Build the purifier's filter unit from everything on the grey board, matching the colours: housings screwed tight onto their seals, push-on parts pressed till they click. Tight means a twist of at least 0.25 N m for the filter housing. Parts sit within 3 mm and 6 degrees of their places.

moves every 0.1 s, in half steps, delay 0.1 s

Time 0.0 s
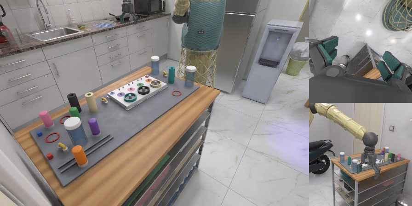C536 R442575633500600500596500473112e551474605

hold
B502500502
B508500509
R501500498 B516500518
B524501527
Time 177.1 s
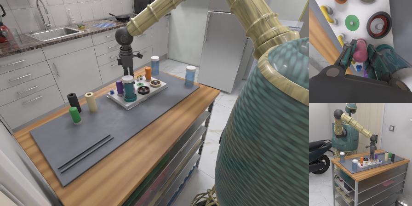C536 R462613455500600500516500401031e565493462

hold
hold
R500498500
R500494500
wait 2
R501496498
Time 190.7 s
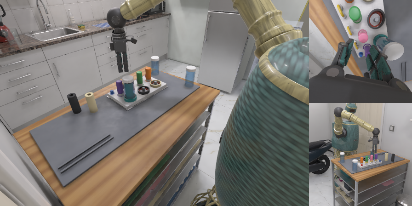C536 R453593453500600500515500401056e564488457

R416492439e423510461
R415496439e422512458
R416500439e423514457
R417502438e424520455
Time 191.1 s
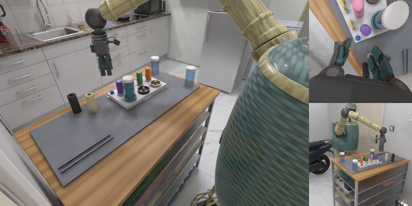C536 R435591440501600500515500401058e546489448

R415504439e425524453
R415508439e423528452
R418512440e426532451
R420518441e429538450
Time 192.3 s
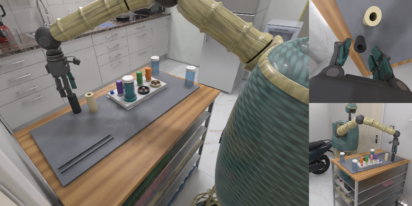C536 R397603412500600500515500401058e510507425

hold
R501506503
R501516503
R501530503
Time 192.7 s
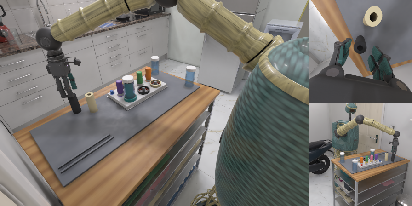C536 R397604413500600500515500401058e511507425

R499538502
R500540500
R500536500e493518505
R501530498e496516507
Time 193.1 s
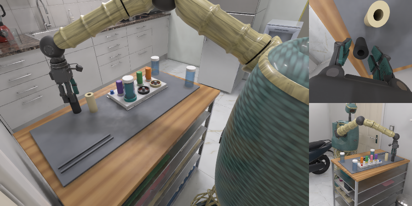C536 R397612413500600500515500401058e509510426

R500520500e497512505
hold
hold
R501498498500500500473
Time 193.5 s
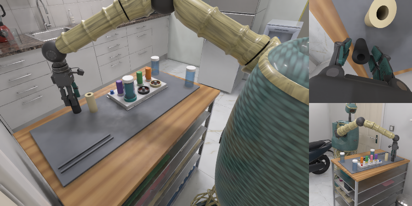C536 R397616413500600500515500401058e508513427

hold
hold
R500500500
hold
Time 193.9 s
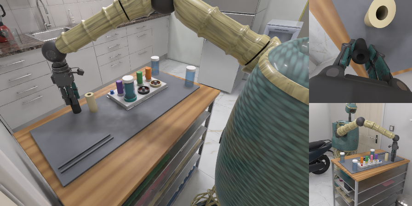C536 R397616413500600500515500401037e508513427

hold
R500486500500500500494
R500468500
R501440498
R503420499
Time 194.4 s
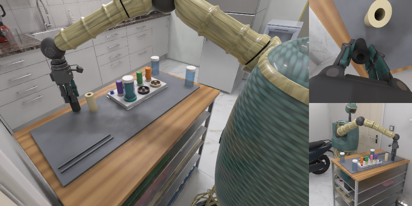C536 R397611413500600500515500401037e509511427

R512406504e529456501
R526402511500500500500e540450509
R545408521e555442519
R565422526e566440529
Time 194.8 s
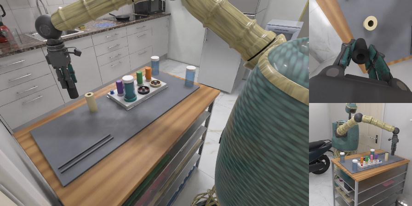C536 R401591415500600500515500401037e515502427

R578434533e578442537
R586446537e583448540
R590456539e586454539
R594462541e587458540
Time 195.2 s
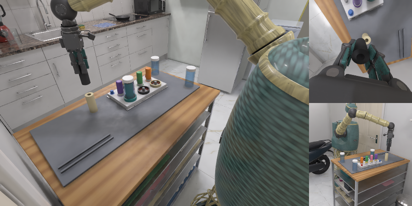C536 R418577422499600500515500401037e532489434

R595470542e589464541
R595476542e590470539
R597482543e593476538
R600488542e595480537
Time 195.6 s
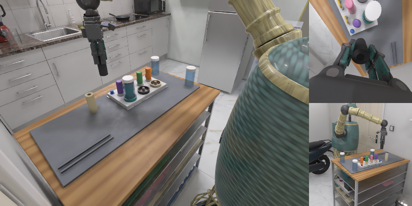C536 R439571431499600500515500401037e552480442

R600494542e594484536
R599502544e592490536
R599512544e592498536
R597522543e587506536
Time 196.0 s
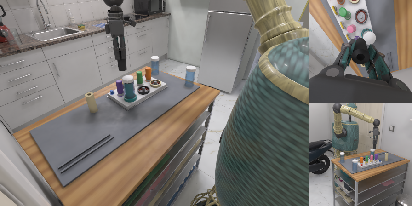C536 R460570440499600500515500401037e573477450

R590540539e578512533
R578558533e561518531
R554580523e530522529
R528590512e499524524
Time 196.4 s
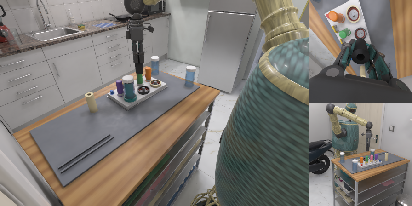C536 R478580448499600500515500401037e590479458

R511590505e479524519
R502576501e476522512
R501552498e480516508
R501532498
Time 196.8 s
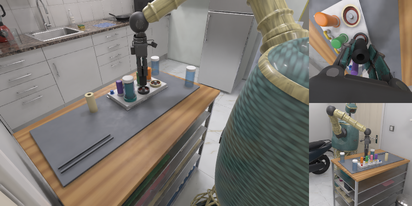C536 R481598449500600500515500401037e587484462

R501516498
hold
hold
hold
hold
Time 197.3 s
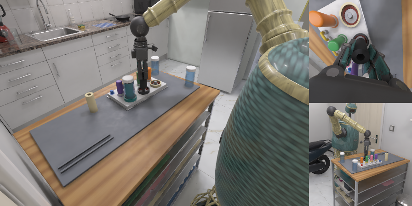C536 R481602449500600500515500401037e586486463

R497500501
R497504501
R500508500
R500510500
R500510500
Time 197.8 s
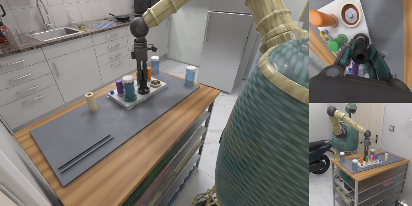C536 R481603449500600500515500401037e585486463

R498510499
R500512500
R501512498
R501510498
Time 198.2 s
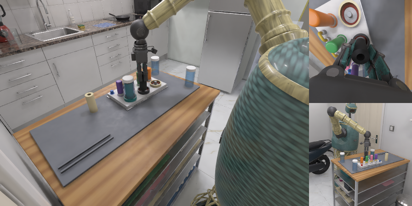C536 R481605449500600500515500401037e584487463

R500510500
R500510500
R500510500
R500510500
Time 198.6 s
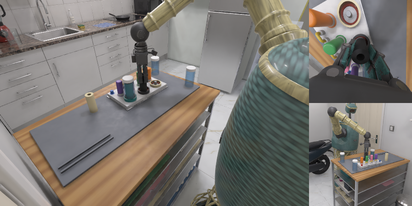C536 R481608449500600500516500401037e583487463

R498512499
R498512499e495506504
R500500500e502500501
hold
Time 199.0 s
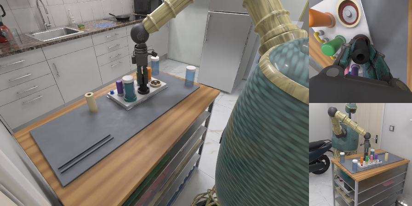C536 R481609449500600500515500401037e582488464

hold
hold
hold
hold
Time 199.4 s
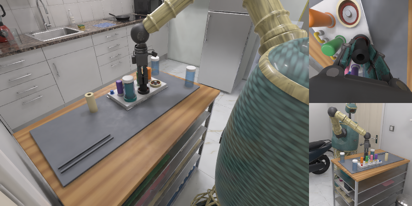C536 R481609449500600500516500401037e582488463

R500500500500500500511
hold
hold
hold
R501492498
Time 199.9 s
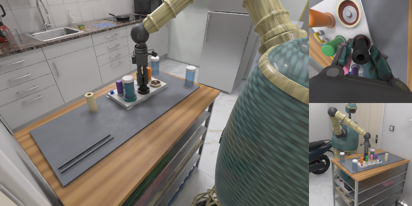C536 R481609449500600500516500401048e582488464

R501480498
R498460499
R496438498
R487424491e517478484
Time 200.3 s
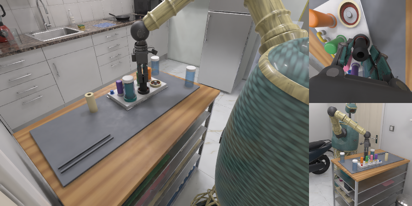C536 R481605449500600500515500401048e584486463

R463424476e489478478
R438438464e456480471
R416454453e430484465
R406470446500500500510e416492462
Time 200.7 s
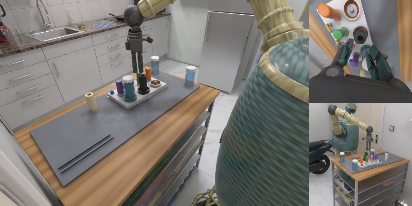C536 R473589445500600500516500401048e582481458

R405482445e410500461
R405492445e410506461
R405500445e407512462
R405508445e408516460
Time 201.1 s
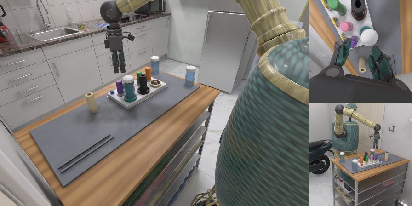C536 R453584434500600500515500401058e563481449

R405514445e406522459
R406524446e408530460
R407536448e409536458
R420548455e417542465
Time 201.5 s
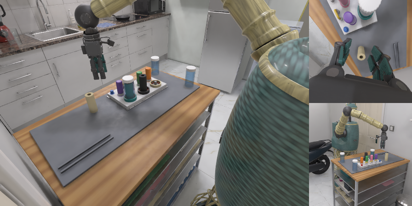C536 R432587422501600500515500401058e542485440

R442558468
R465560480
R486546493
R496528500
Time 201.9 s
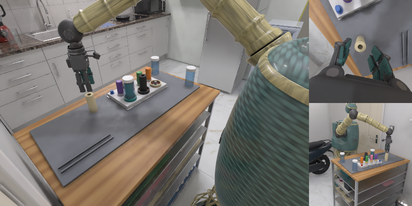C536 R419599414501600500516500401058e528494434

R500512500
hold
R502500501
hold
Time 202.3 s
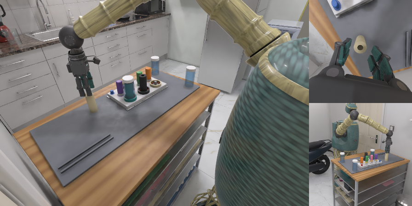C536 R418603414500600500516500401058e526495434

R500500500
hold
R500506500501500498500
R500514500
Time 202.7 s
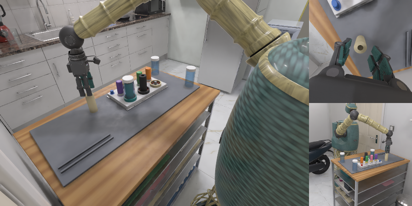C536 R418603414500600500515500401058e526495434

R500526500
R500538500e491518509
R500542500
R500540500
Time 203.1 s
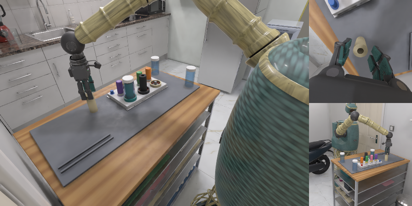C536 R418609414501600500515500401058e524497435

R500530500
R501520498
R501510498
hold
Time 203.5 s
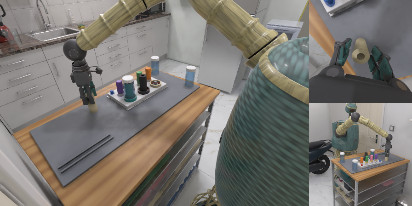C536 R418615414501600500515500401058e522500435

R500500500
R500500500500500500474
hold
hold
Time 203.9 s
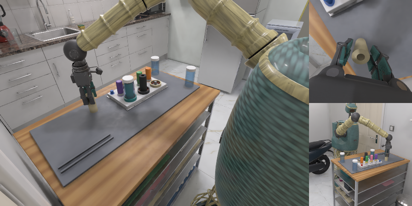C536 R418616414500600500515500401042e522501435

hold
hold
R501498498500500500494
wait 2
R500500500
R500494500
R500482500
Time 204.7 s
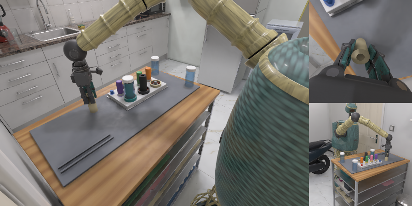C536 R418615414500600500515500401037e522501435

R500460500
R501434498e521476499
R500412500e528468498
R505400503e531462496
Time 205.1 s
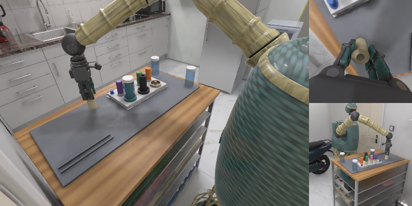C536 R418607414500600500515500401037e525497435

R515400510e538458499
R536408523500498500500e554458512
R555420537500496500500e569458524
R572436548e579462534
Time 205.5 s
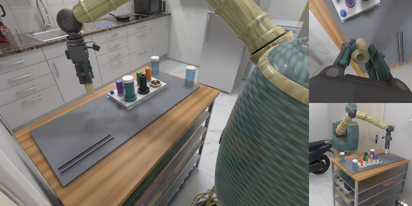C536 R422586417500600500516500401037e534488435

R581452552499496497500e583470540
R585466557e586478544
R586476560501496498500e586482542
R589482559501496498500e591486542
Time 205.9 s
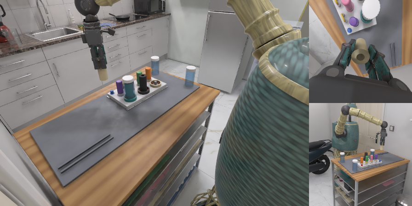C536 R438575428500600500519500402037e552481443

R592488558499496497500
R591494560499496497500
R590500561500496500500e592504540
R590508561500496500500e591510542
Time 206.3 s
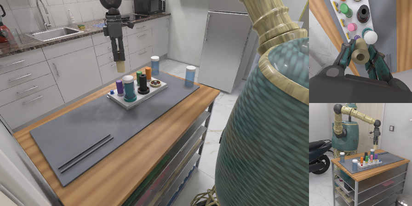C536 R458572441500600500522500402037e573479452

R591514560501496498500e590516539
R587518558501494498500
R585528557
R584536556501496498500
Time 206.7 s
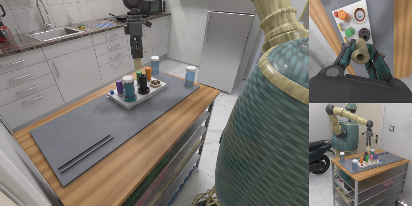C536 R475574452500600500525500403037e593482461

R577550551501496498500e570534535
R566568543e553540536
R548578533501498498500e530536529
R525578517e505530521
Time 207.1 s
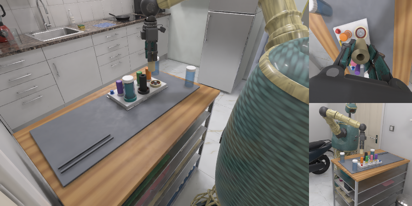C536 R494585465500600500528500404037e608489468

R507568504
R501548498500500500500
R501528498
R501510498
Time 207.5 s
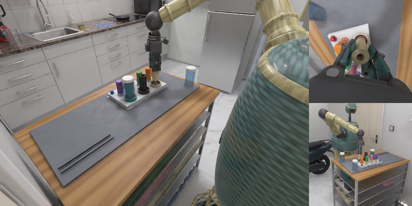C536 R497600467501600500528500404037e608494471

hold
hold
hold
hold
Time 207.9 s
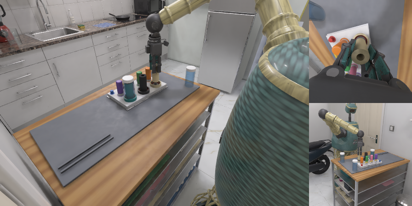C536 R498602467500600500528500404037e607494472

R500500500
R498502499
R499506497
R499508497
R500510500
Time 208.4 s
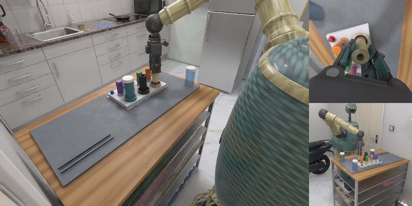C536 R497602467500600500528500404037e607494472

R500510500
R501510498
R501510498
R499510497
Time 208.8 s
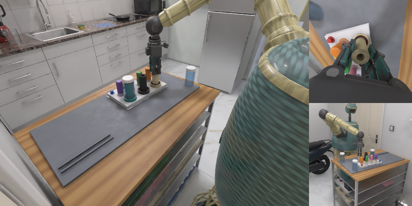C536 R497605467500600500528500404037e606495472

R499510497
R500512500
R500510500
R498510499
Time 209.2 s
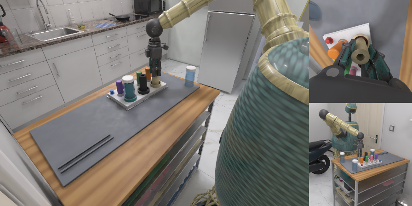C536 R498607467500600500528500404037e605495472

R499510497e497508505
R501510498
R500498500
hold
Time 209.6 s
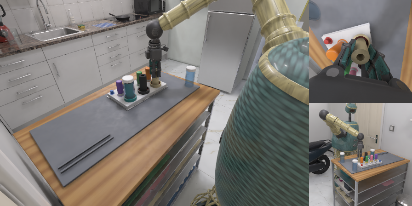C536 R497609467500600500528500404037e604496473

hold
hold
hold
hold
R501500498500500500511
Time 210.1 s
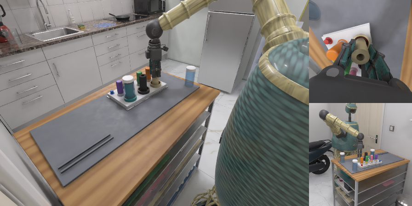C536 R497609467500600500528500404037e604496473

hold
hold
hold
R498496499
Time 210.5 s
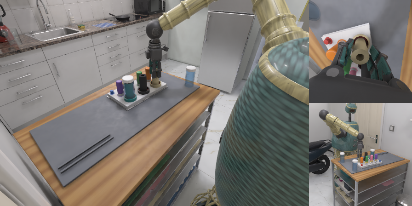C536 R498609467500600500528500404048e605496473

R500484500
R503468499
R510450498500496500500
R524440501500490500500
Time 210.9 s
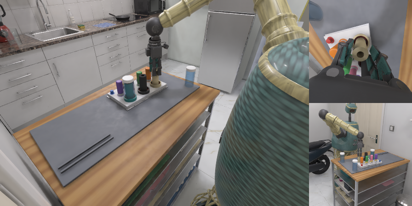C536 R498604467500600500529500404048e606495472

R553442507500480500500
R581450512500472500526e606520504
R597462516500466500500e621538510
R606474516501464498500e625552510
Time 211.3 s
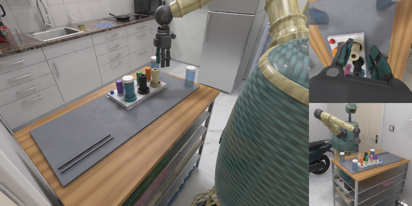C536 R511592469499600500544501410056e622495471

R606484516501462498500e622564506
R601490513499464497500e616576505
R587498510499470497500e594576505
R569506510502476496500e572568503
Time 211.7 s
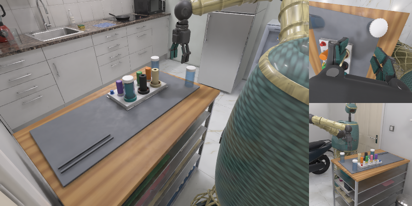C536 R533589472498600500567501426074e650510473

R561510508502478496500e563586508
R557518507499478497500e558622518
R555532508499480497500e550644521
R538540508501486498500e531618514
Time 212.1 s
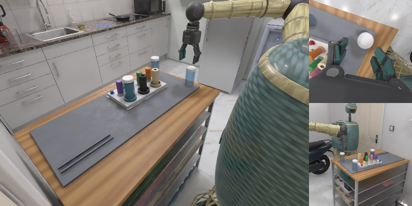C536 R547591474499600500578501438074e666532475

R515536501e512570508
R502520496e497528505
Re496510503
hold
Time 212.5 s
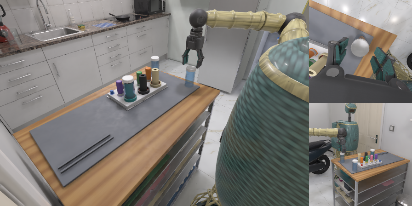C536 R551598475499600500581501441074e670550477

hold
hold
hold
R504504506
